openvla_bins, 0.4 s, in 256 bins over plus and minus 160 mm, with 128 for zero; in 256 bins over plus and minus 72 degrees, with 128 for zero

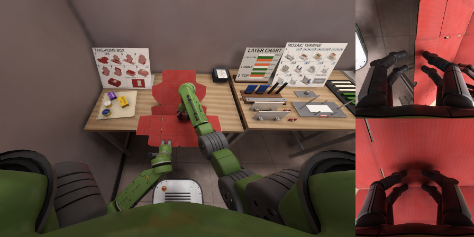R 51 -10 838, 0 54 84, -100 0 0, 30, tips 18 -23 147, 18 23 147, -18 23 146, -18 -23 146. L -66 179 739, 0 -6 100, 0 -100 -6, 30, tips 19 23 147, 18 -23 146, -18 -23 147, -18 23 147. Base. Head 0 57. Camera 726, 0 -54 -84

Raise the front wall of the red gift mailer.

128 128 128 128 128 128 60 128 128 128 128 128 128 128 128 128 128 128 128 128 129 128 128 128 128 61 128 128 128 128 128 128 128 128 128 128 128 128 128 128 128 128 128
